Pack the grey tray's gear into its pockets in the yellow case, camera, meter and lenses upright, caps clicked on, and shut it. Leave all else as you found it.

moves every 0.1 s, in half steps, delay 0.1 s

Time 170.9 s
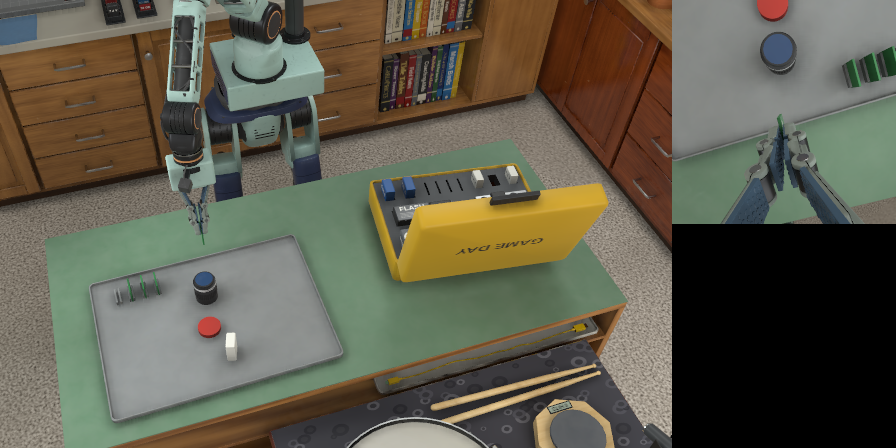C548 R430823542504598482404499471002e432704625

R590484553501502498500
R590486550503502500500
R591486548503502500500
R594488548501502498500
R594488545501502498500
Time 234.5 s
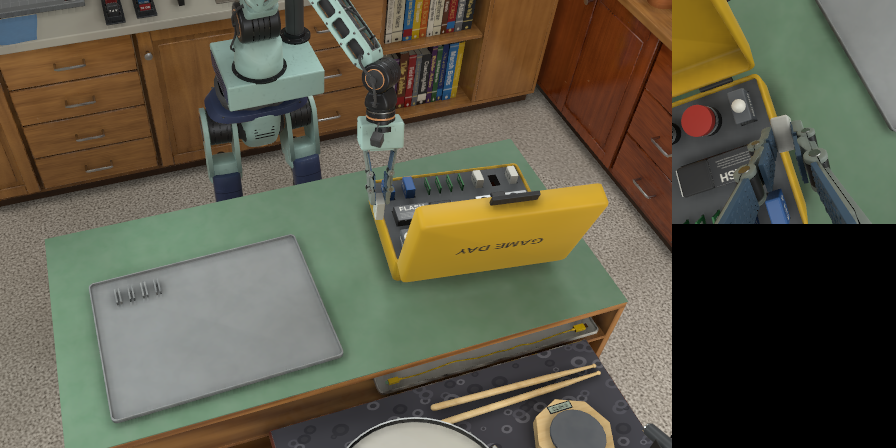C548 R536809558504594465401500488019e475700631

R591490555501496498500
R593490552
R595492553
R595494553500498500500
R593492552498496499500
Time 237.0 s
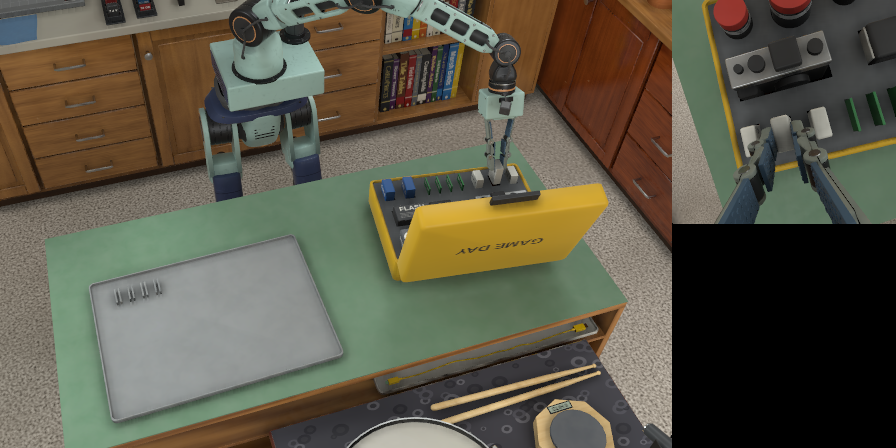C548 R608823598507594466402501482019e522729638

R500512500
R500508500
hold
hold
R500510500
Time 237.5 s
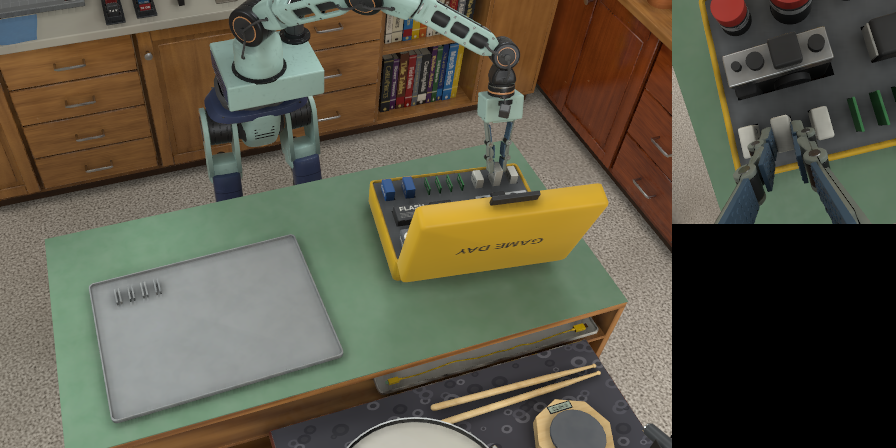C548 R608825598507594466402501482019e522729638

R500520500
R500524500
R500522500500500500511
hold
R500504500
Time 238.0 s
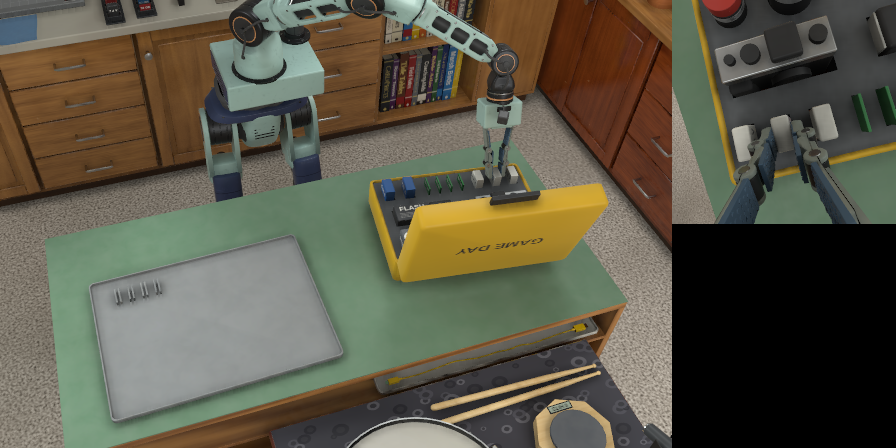C548 R608830598507594466402501482022e523732638

hold
R498498499
R498480499
R498460496497500500540e490486497
R495442474493500500540
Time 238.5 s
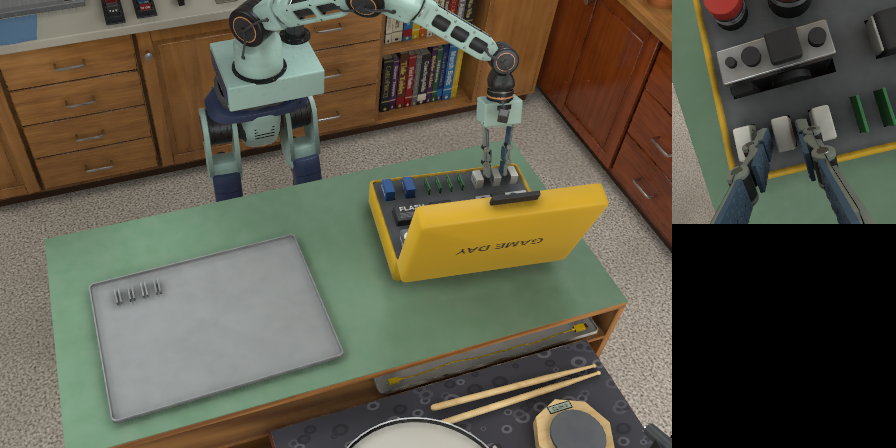C548 R607826598507593465402501482031e522730638

R490432447488500499540
R487426428484500495540
R483428420481500496540
R482428417481500496540
R483430415481500496540
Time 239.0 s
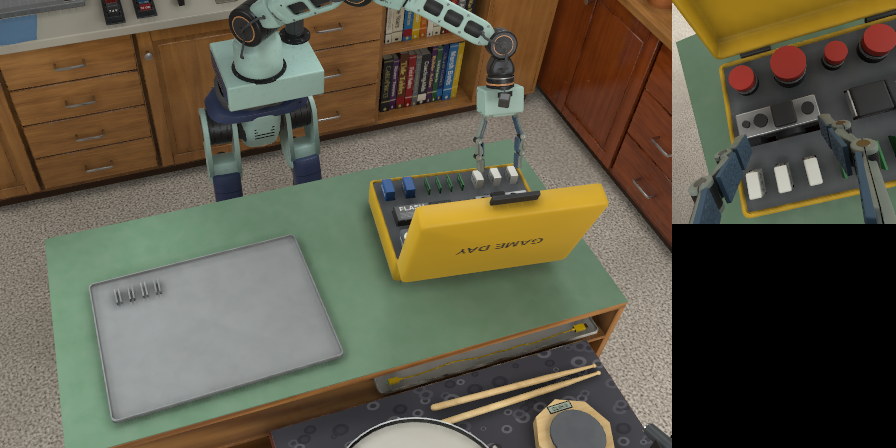C548 R603806579510587451402501481095e515722637

R482432417478500496531
R484430418478500496500
R483428415478500496500
R483428415479500494500
R482430414479500494500
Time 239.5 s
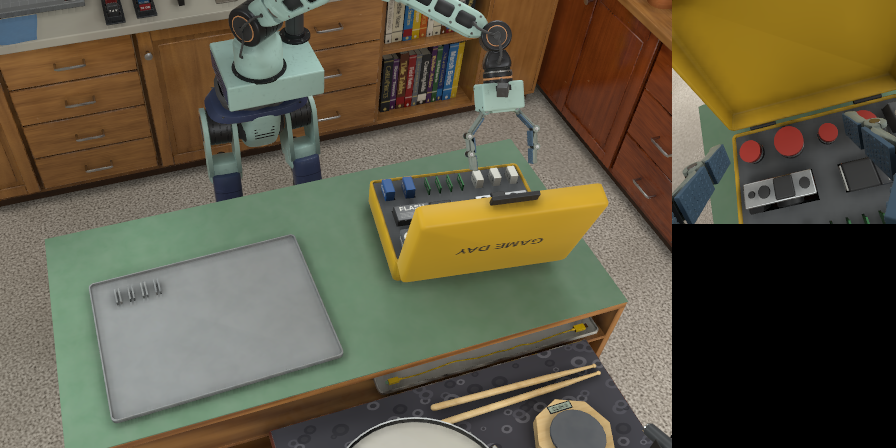C548 R598786555513575435402501481126e511718636

R482428417480500497500
R482428417478500496500
R483430415478500496500
R484432418479500494500
R485434424481500496500e493506480
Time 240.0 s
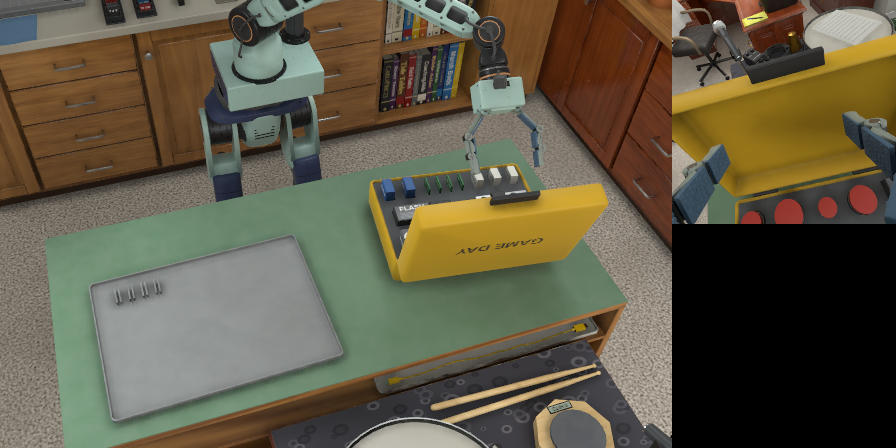C548 R593767532516561422402501481126e508718632

R489450442484500498500e493506482
R493468462490500497500e497506490
R497484480494500498500e500502497
hold
hold
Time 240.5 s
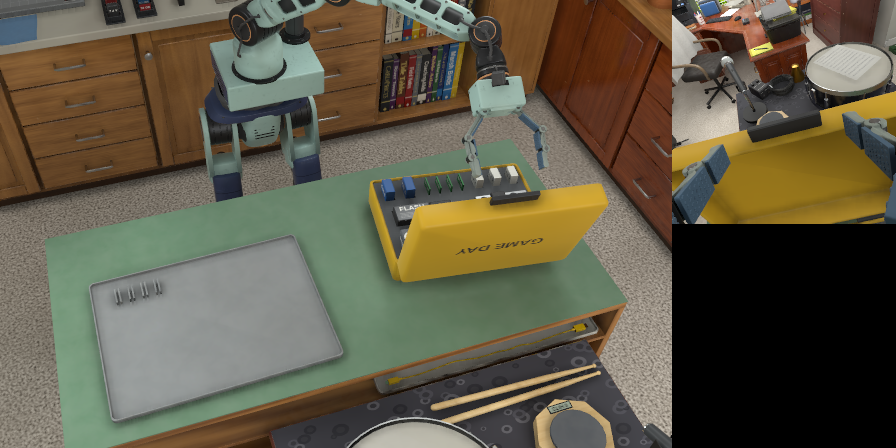C548 R591759523516554418402501481126e507719629

hold
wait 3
R502502501
hold
hold
hold
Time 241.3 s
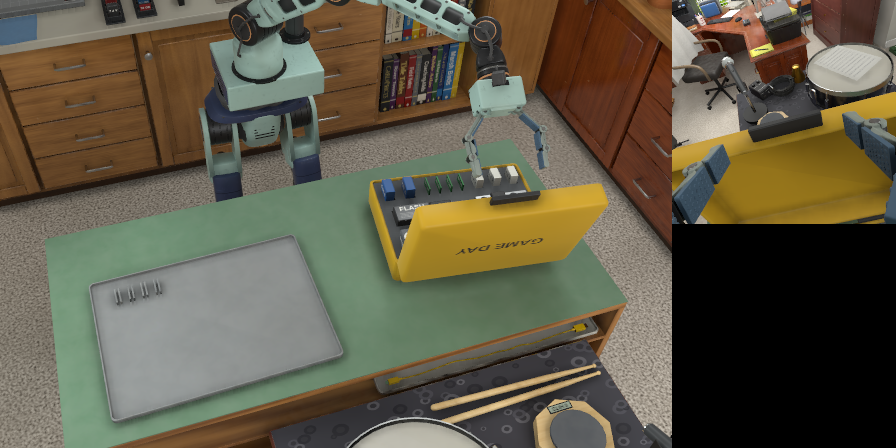C548 R591759523516554418402501481126e507719630

R500506490
R503514480
R507520470
R508522466
R507520470
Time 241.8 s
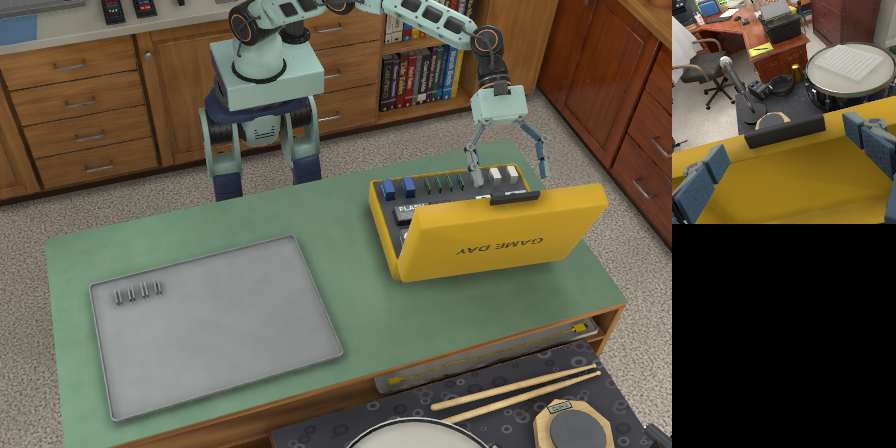C548 R592763517516554418402501481126e510725626

R504516478
R501508488
R501502496
hold
R500500500500500500469
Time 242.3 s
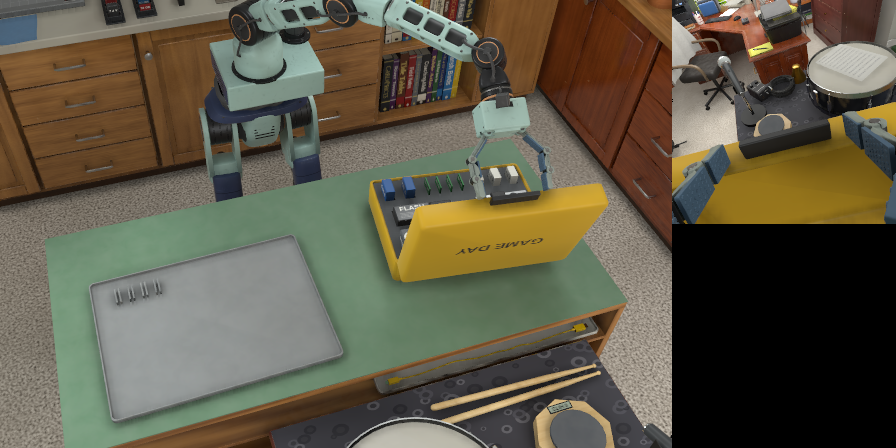C548 R593765514516554418402501481126e511729624

hold
hold
hold
hold
hold
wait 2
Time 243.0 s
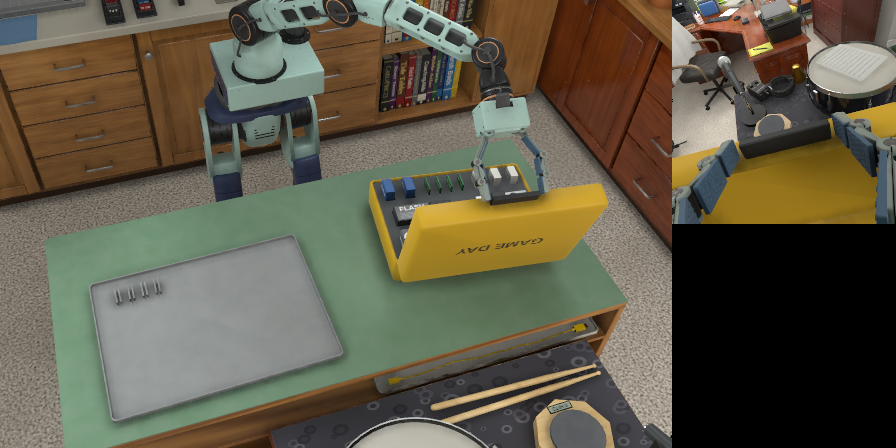C548 R593765514516554418402501481101e511729624

hold
hold
R497494518503500500494
R494488538506500502500
R487484570513500502500
R483482592518500503500
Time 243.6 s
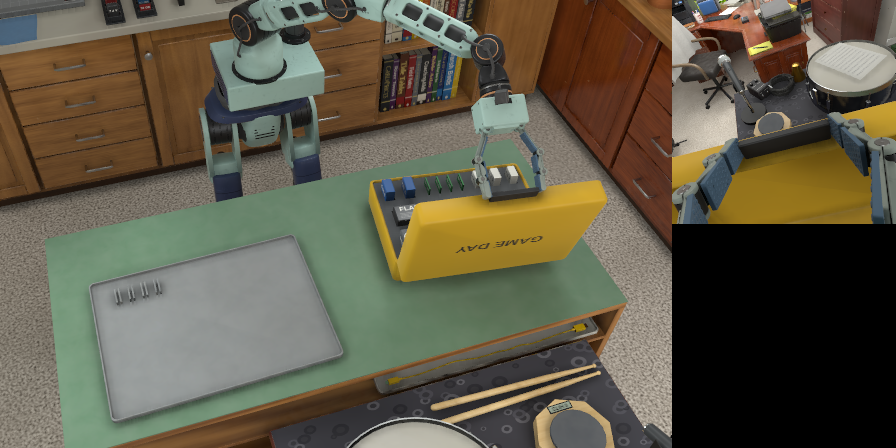C548 R592764517516555418402501481100e510725626

R481488606518500503500
R480494610519500504500
R480504610522502504500
R480512607522500504500e467460528
R481522606521500506505
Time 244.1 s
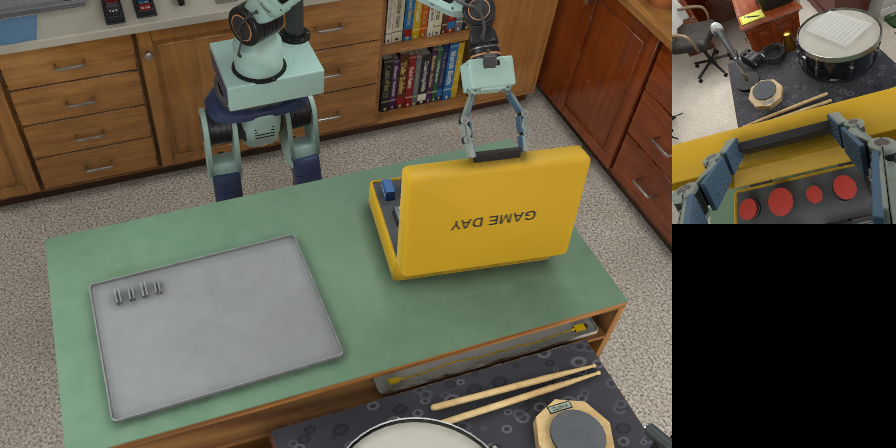C548 R587762548514569429402501481100e498706639

R482530604521502506504
R482540601519500504500
R483548597519500504500
R483556592521502506500
R483564590522500504500
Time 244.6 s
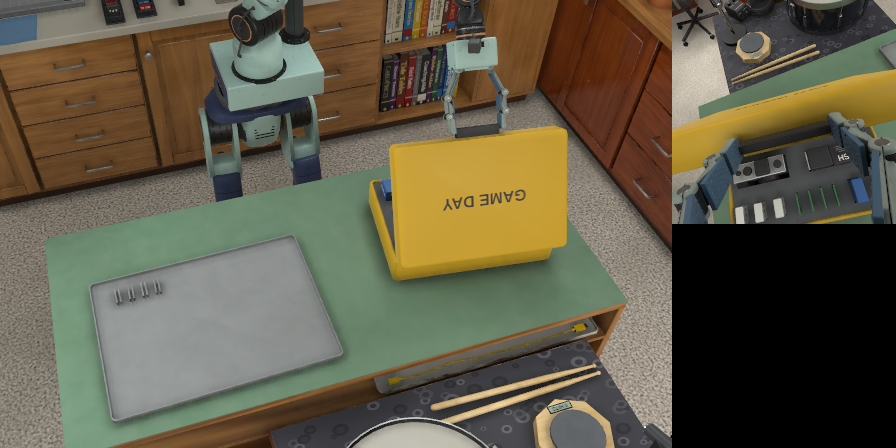C548 R582771572512580441402501481099e493700646

R485570584521500506500
R487576578521502506500
R487582570519500504500
R489588562519500504500
R489592554520502507500
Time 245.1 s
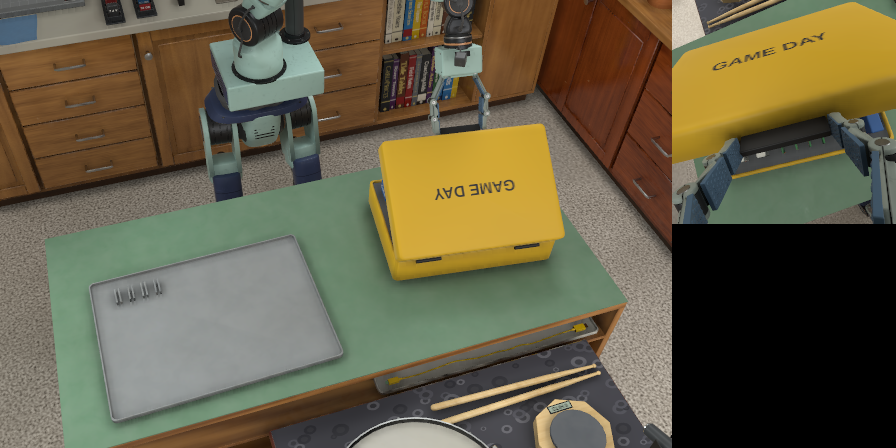C548 R578794596510590457402502481100e493699647

R492594547521500506500e522524471
R494592538519500504500e524530465
R494594531519500504500
R496576522515500504500
R499560514513500502500
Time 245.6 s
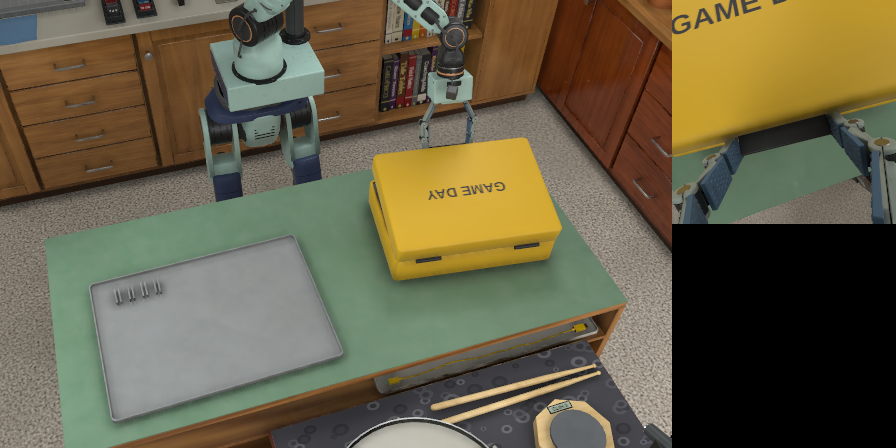C548 R576820606506596472402501482099e500706640

R499550512512500501500
R498540509509500502500
R500522507507500500500
hold
hold
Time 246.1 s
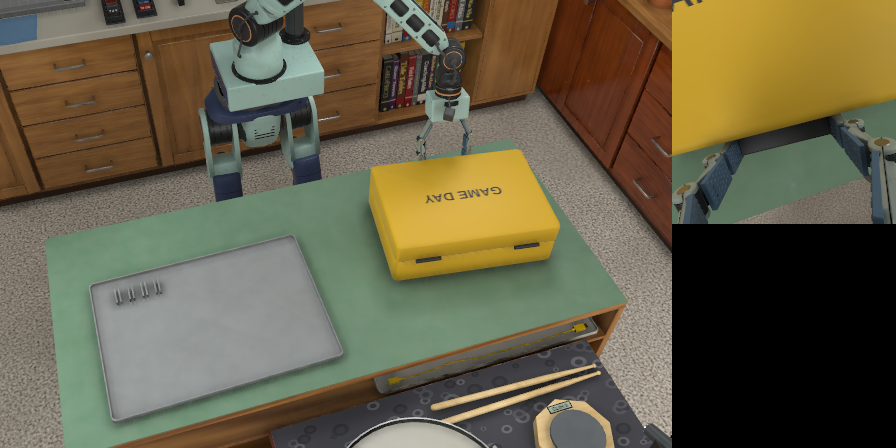C548 R576830607505597478402501482100e503710637

R501506506502500501526
hold
R500502500
hold
hold
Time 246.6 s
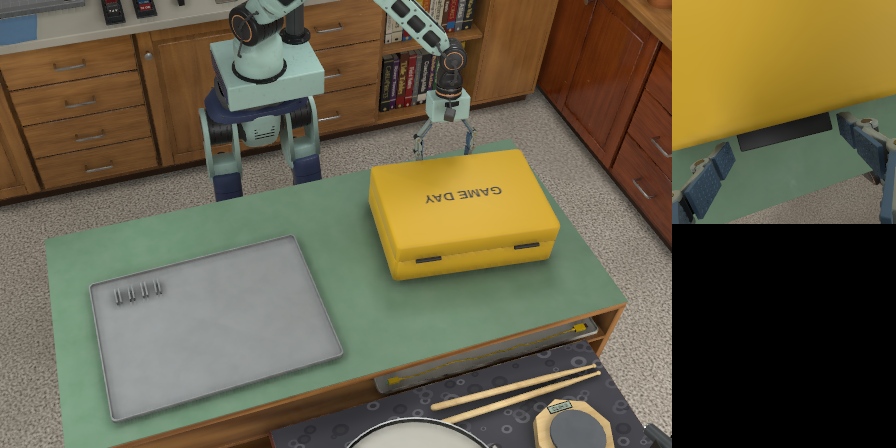C548 R576830608505598479402501482126e503711637

hold
R500496500
R499482504
R498460509
R498432513
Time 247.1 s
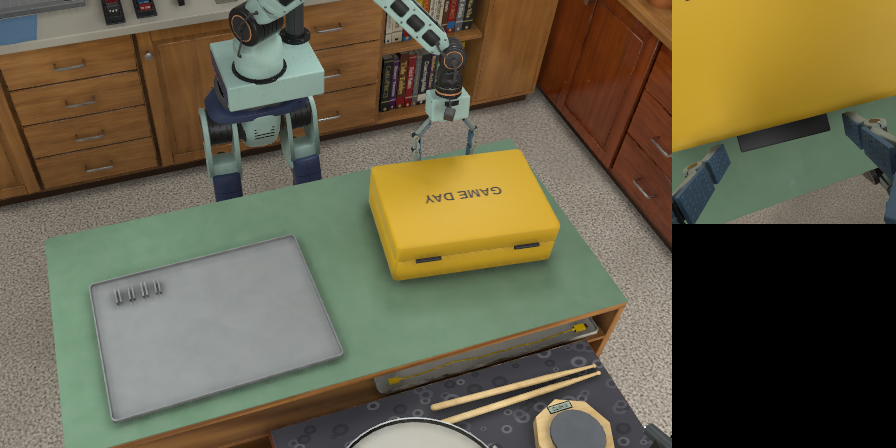C548 R576828608505598479402501482126e501708638

R496410512
R498400509502500501500
R501402506
R500424500e474482508
R500450500
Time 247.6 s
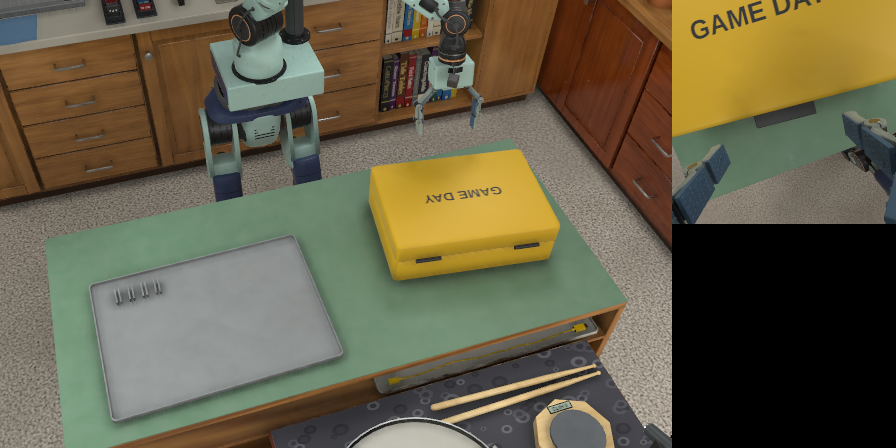C548 R575803611505598479402501481126e492700643

R501476498
R500494500
hold
hold
hold
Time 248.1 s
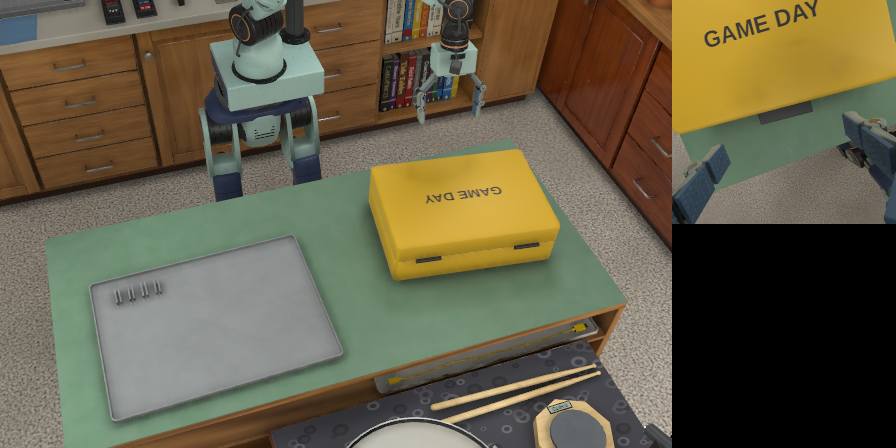C548 R575798611505598479402501482126e492700644

hold
hold
hold
hold
hold
